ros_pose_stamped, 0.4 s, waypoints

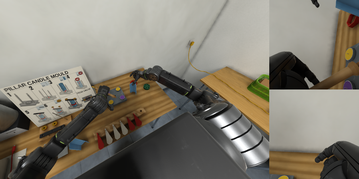R 525 -224 167, 16 62 -76, 97 -25 0, 52, tips 13 -5 104, 12 83 105, 5 36 62, -8 34 56, -18 33 50. L 533 -16 130, 55 15 -82, -66 68 -32, 3, tips 13 -28 104, 14 -51 105, 6 -38 53, -9 -36 47, -18 -35 43. Base. Head -27 54. Camera 119 -35 654, 53 -27 -81, -46 -89 0
right_pose: {position: {x: 0.5248, y: -0.2239, z: 0.1667}, orientation: {x: -0.744, y: -0.573, z: -0.271, w: 0.210}}
right_gripper: {position: 0.0518}
right_thumb: {thumb_x: 0.0126, thumb_y: -0.0047, thumb_z: 0.1043}
right_index: {index_x: 0.0123, index_y: 0.0830, index_z: 0.1051}
right_middle: {middle_x: 0.0053, middle_y: 0.0363, middle_z: 0.0621}
right_ring: {ring_x: -0.0082, ring_y: 0.0339, ring_z: 0.0556}
right_little: {little_x: -0.0179, little_y: 0.0328, little_z: 0.0498}
left_pose: {position: {x: 0.5331, y: -0.0162, z: 0.1305}, orientation: {x: -0.396, y: 0.868, z: -0.049, w: 0.295}}
left_gripper: {position: 0.0034}
left_thumb: {thumb_x: 0.0133, thumb_y: -0.0284, thumb_z: 0.1043}
left_index: {index_x: 0.0136, index_y: -0.0509, index_z: 0.1054}
left_middle: {middle_x: 0.0058, middle_y: -0.0380, middle_z: 0.0525}
left_ring: {ring_x: -0.0088, ring_y: -0.0356, ring_z: 0.0471}
left_little: {little_x: -0.0182, little_y: -0.0346, little_z: 0.0428}
base: {forward: 0.0000, left: 0.0000, turn_left: 0.000}
head: {pan: -0.480, tilt: 0.935}

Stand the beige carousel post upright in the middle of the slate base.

right_pose: {position: {x: 0.5248, y: -0.2239, z: 0.1667}, orientation: {x: -0.744, y: -0.574, z: -0.271, w: 0.210}}
right_gripper: {position: 0.0520}
right_thumb: {thumb_x: 0.0126, thumb_y: -0.0046, thumb_z: 0.1044}
right_index: {index_x: 0.0123, index_y: 0.0829, index_z: 0.1056}
right_middle: {middle_x: 0.0050, middle_y: 0.0364, middle_z: 0.0615}
right_ring: {ring_x: -0.0082, ring_y: 0.0339, ring_z: 0.0557}
right_little: {little_x: -0.0177, little_y: 0.0328, little_z: 0.0499}
left_pose: {position: {x: 0.5363, y: -0.0449, z: 0.1458}, orientation: {x: -0.223, y: 0.848, z: 0.004, w: 0.480}}
left_gripper: {position: 0.0000}
left_thumb: {thumb_x: 0.0139, thumb_y: -0.0401, thumb_z: 0.1007}
left_index: {index_x: 0.0151, index_y: -0.0393, index_z: 0.1015}
left_middle: {middle_x: 0.0058, middle_y: -0.0375, middle_z: 0.0531}
left_ring: {ring_x: -0.0090, ring_y: -0.0359, ring_z: 0.0470}
left_little: {little_x: -0.0179, little_y: -0.0346, little_z: 0.0427}
base: {forward: 0.0000, left: 0.0002, turn_left: 0.000}
